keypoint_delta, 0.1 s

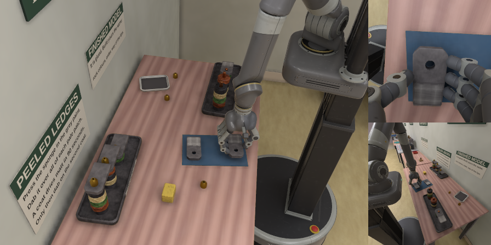R 218 980 911, -2 100 0, -100 -2 1, 51, tips 0 -38 176, 30 34 178, 0 36 178, -30 35 178. Base. Camera 1027, 1 69 72, 100 -2 0

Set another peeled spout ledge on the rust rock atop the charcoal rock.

R500453506485500500515501502t500514497i500492498m500491498r500491498 B500500500
